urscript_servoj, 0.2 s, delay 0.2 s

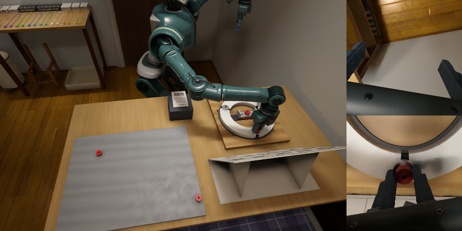R joints 81 50 -71 57 -101 96 -124, 561 -449 68, 0 0 -100, 78 62 0, 25. L joints 126 40 -96 106 -59 99 -114, 389 150 266, 0 0 -100, 0 100 0, 110. Torso joints 258. Base. Camera 321 -1083 792, -16 63 -76, 96 27 1
servoj([1.4141, 0.8747, -1.2464, 0.9879, -1.7703, 1.6834, -2.1575]) # right
rq_move(198) # right
servoj([2.1929, 0.7003, -1.6810, 1.8417, -1.0345, 1.7252, -1.9830]) # left
rq_move(0) # left
set_torso([0.258])
set_base([0.000, 0.000, 0.0000])

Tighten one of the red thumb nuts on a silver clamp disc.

servoj([1.4046, 0.8713, -1.2263, 0.9860, -1.7833, 1.6913, -1.6799]) # right
rq_move(254) # right
